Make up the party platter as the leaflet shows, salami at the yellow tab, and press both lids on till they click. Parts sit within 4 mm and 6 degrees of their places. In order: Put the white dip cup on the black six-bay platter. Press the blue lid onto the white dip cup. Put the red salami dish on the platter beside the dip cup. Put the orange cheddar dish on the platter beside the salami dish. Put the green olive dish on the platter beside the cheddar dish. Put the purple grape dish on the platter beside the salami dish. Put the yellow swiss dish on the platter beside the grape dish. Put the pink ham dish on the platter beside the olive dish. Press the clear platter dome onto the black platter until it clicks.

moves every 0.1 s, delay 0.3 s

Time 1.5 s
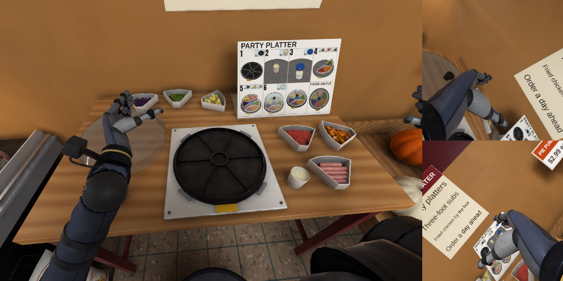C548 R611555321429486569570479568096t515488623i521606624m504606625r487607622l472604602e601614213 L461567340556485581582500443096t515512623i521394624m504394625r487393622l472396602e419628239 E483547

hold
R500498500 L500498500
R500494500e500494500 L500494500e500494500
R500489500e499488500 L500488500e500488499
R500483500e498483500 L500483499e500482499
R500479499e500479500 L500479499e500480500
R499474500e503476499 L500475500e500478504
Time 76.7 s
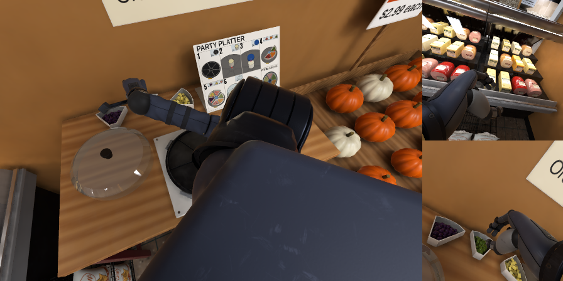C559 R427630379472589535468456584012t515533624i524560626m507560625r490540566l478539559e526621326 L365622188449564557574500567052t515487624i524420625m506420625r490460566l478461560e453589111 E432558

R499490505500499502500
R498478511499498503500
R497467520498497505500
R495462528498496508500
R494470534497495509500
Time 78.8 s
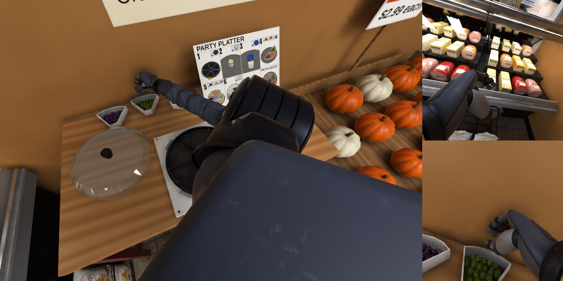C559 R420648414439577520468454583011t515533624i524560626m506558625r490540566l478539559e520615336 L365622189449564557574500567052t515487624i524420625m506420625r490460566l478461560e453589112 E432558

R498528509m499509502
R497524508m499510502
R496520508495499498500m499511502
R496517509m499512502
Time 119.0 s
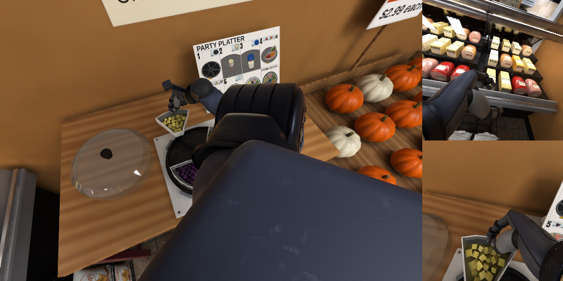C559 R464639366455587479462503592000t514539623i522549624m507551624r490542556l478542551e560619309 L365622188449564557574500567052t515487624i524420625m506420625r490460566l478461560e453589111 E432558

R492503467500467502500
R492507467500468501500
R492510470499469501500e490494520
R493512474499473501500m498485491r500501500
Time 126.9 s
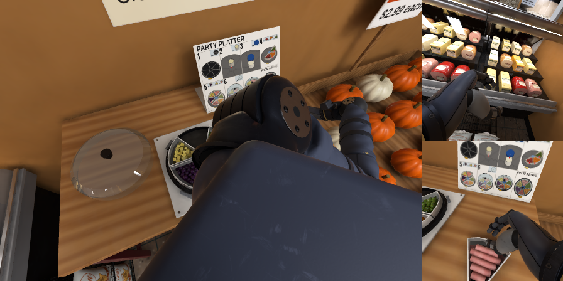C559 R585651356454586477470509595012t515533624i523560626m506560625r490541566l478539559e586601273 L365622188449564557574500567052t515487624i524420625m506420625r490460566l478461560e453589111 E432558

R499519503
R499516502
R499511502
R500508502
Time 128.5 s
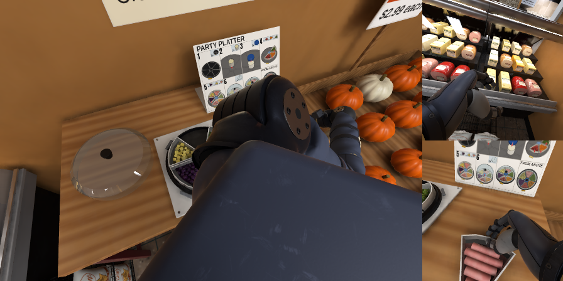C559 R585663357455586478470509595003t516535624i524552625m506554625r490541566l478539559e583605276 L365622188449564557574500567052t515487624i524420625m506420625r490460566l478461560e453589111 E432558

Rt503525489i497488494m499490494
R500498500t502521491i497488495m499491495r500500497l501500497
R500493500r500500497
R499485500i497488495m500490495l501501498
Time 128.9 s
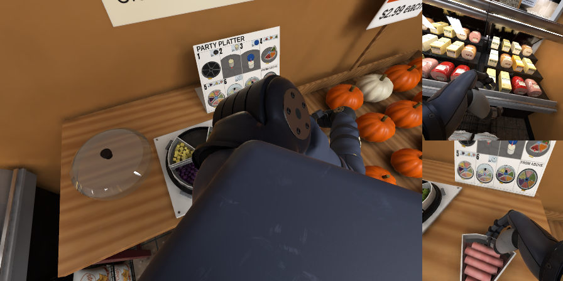C559 R585663357455586478470509595000t516539623i523551624m507551623r490541564l479539557e583605276 L365622188449564557574500567052t515487624i524420625m506420625r490460566l478461560e453589111 E432558

R497472500t503521491r500500497l500500498
R494461500t504523489i498488494m498489494l500500498
R482458501501500500500t504527487i497487494m497487493r500501497l500500498
R468463502501499500500t505530485i497485493m498486492l500501498
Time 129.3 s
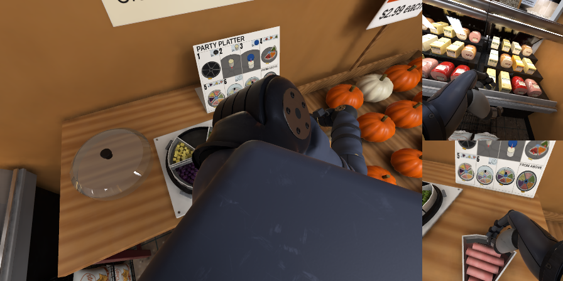C559 R585658357454586478471509595000t515538623i522550624m507552624r490540561l480540555e584603274 L365622188449564557574500567052t515487624i524420625m506420625r490460566l478461560e453589111 E432558

R455475503t505532483i497484492m498485491r499501498
R446487503501499501500r499501498l500501499
R441495504501498502500l500501499
R441498504501498501500
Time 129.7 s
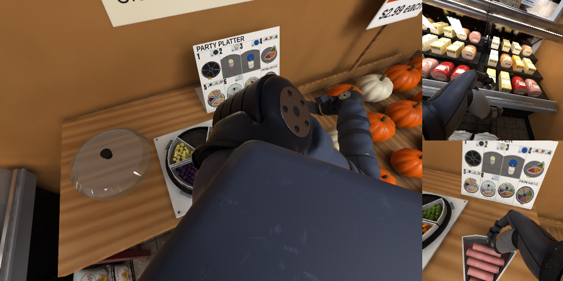C559 R574642358455587479470507595000t514538623i519550625m506551623r490541558l479540552e585601269 L365622188449564557574500567052t515487624i524420625m506420625r490460566l478461560e453589111 E432558

R441500504501499501500
R441500504501499501500e485518507
R442499504501498501500
R442499505502498501500
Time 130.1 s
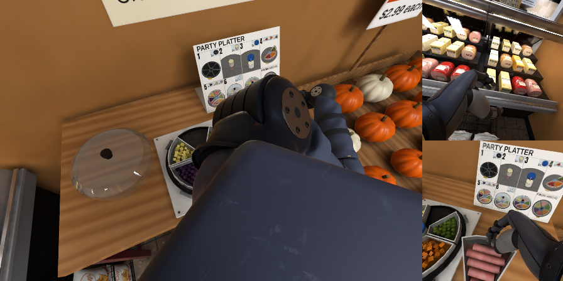C559 R549640360455587479468506594000t514539623i523549624m507551624r490542556l478541551e580606269 L365622188449564557574500567052t515487624i524420625m506420625r490460566l478461560e453589111 E432558

R441500504
R441500504501499501500
R442502504502499501500
R442506504502499500500t506532483i496486492r500501499l500501500e493506525
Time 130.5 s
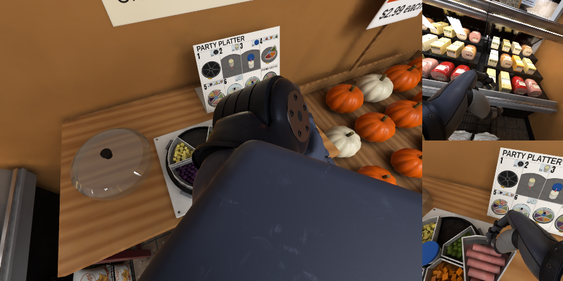C559 R522640362454587480465503594000t514539623i523549624m507551624r490542556l478541551e573614275 L365622188449564557574500567052t515487624i524420625m506420625r490460566l478461560e453589111 E432558

R446510504501498500500e499501528
R454512503e487508522
R466508502501500501500t506532483i495489494e482512512
R479503501e487508506
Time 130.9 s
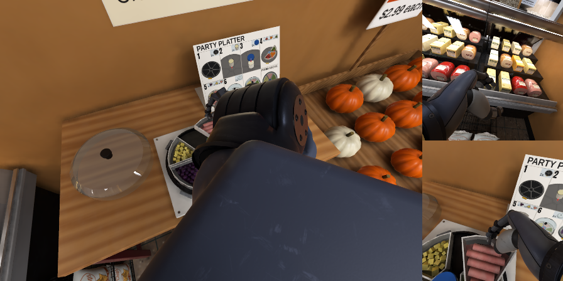C559 R497642364454587481463501593000t515538623i524548624m507551624r490542556l478542551e569618285 L365622188449564557574500567052t515487624i524420625m506420625r490460566l478461560e453589111 E432558

R491500500e494503503
Re498501501
hold
hold
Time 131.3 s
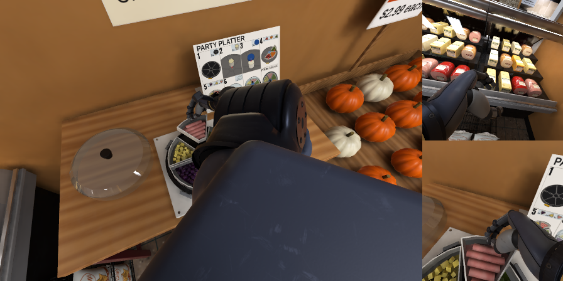C559 R483645365454587482463500593000t515538623i526548624m507551624r490543556l478542551e563622289 L365622188449564557574500567052t515487624i524420625m506420625r490460566l478461560e453589111 E432558

R500501500498502498500
R500502500496505497500t507532483
R500502500495507496500
R501505500496507496500
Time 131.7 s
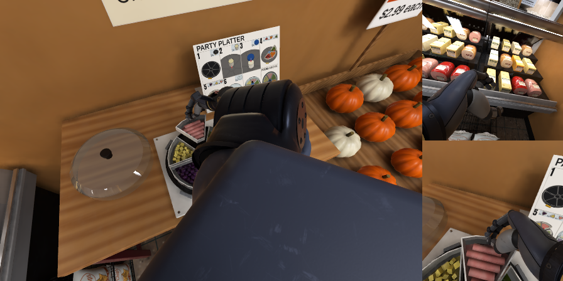C559 R483645365454587482463500593000t515538623i526548624m507551624r490543556l478542551e562622289 L365622188449564557574500567052t515487624i524420625m506420625r490460566l478461560e453589111 E432558

R501512498500504499500e502499494
R502518495504502501500e514493489
R504517492504501501500e519490489
R505512491503500501500t508532483i493488494m498484490e518489491
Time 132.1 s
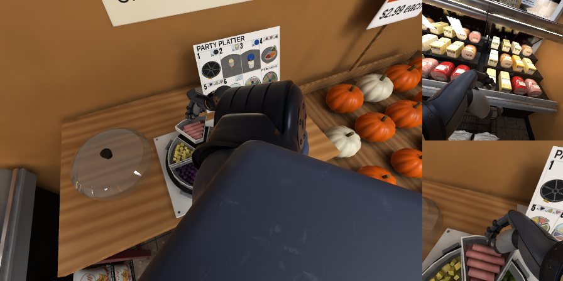C559 R483647365456588481472507596000t516538623i526548624m507551624r490543556l478542551e560623288 L365622188449564557574500567052t515487624i524420625m506420625r490460566l478461560e453589111 E432558

R504507492502500501500e515490495
R503503494e511493499
R501503498498500499500
R499504501495500498500
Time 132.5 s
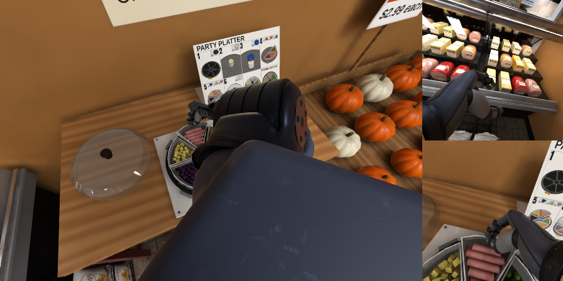C559 R485654362455588487473501596000t516538623i526548624m506551624r490543556l478542551e568619285 L365622188449564557574500567052t515487624i524420625m506420625r490460566l478461560e453589111 E432558

R498506503494500498500
R498506504494500498500i493487493m499485491
R498505504494500498500
R499505503494500497500
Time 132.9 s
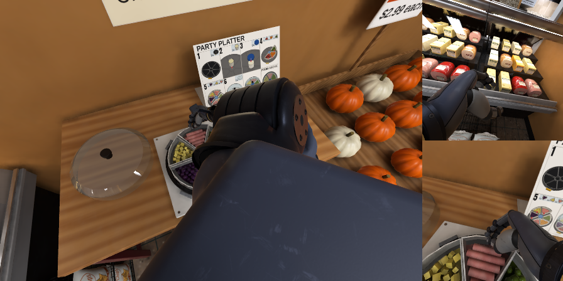C559 R485655361456588483473505596000t515538623i526548624m505551624r490543556l478542551e568618288 L365622188449564557574500567052t515487624i524420625m506420625r490460566l478461560e453589111 E432558

R499505501495500498500
R500504500495500498500
R501502500
Rt509532483i497485493m497484490
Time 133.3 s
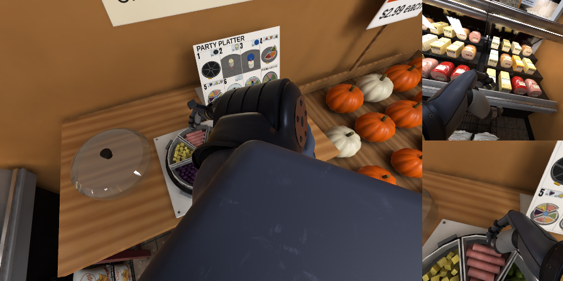C559 R484658362459588475474514595000t515539623i522549624m507551624r490543556l478542551e567619293 L365622188449564557574500567052t515487624i524420625m506420625r490460566l478461560e453589111 E432558

hold
hold
R500498500
R500495500501500500500
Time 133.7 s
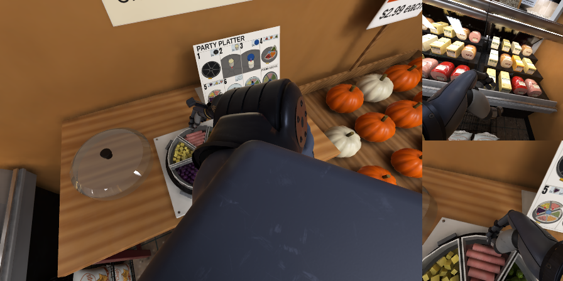C559 R485659362460588473474518595000t515539623i521549625m507551624r490543556l478542551e567619294 L365622188449564557574500567052t515487624i524420625m506420625r490460566l478461560e453589111 E432558

R499489502
R499484503502500501500
R498480504502500501500
R498480504502500501500
R498480504502500501500
